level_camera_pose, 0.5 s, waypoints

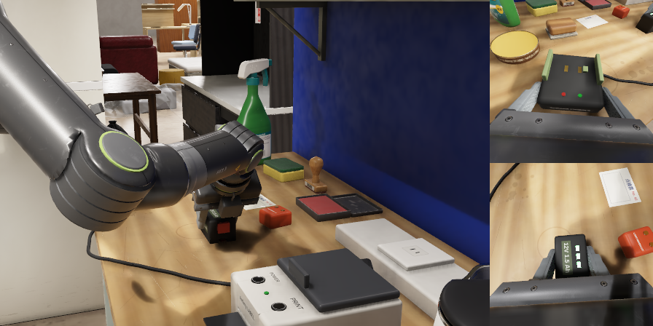R -54 384 978, -19 79 58, 95 0 31, 50. L -277 391 1301, 81 55 -20, -24 0 -97, 100. Camera 1264, 0 27 96, 100 1 0
R486596495481579558595500531050 L431598575581555480476500403100

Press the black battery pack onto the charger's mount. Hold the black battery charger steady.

R481585505485579560597500525035 L431598575581555480476500403085
